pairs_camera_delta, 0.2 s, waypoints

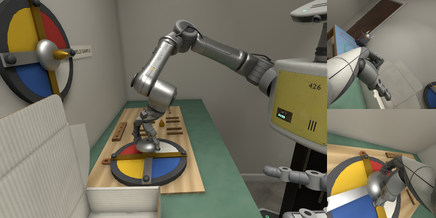R -67 135 713, 11 95 31, -71 -14 69, 83, tips 9 -6 133, 26 93 135, 7 94 135, -11 47 60. L 166 115 258, -94 -10 31, 33 -25 91, 104, tips 9 10 133, 25 -112 135, 6 -113 135, -11 -113 131. Base. Camera 452, -4 -94 -34

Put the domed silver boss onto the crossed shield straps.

R: position x=+0 y=+6 z=+3 rotation rx=+0.5 ry=-0.5 rz=-0.1 grip=-15 thumb thumb_x=-3 thumb_y=+11 thumb_z=+2 index index_x=-1 index_y=-6 index_z=+0 middle middle_x=+0 middle_y=-5 middle_z=-1 ring ring_x=+0 ring_y=-1 ring_z=+0 | L: position x=+0 y=+0 z=+0 rotation rx=-0.1 ry=+0.0 rz=+0.0 | base forward=+0 left=+0 turn_left=+0.0
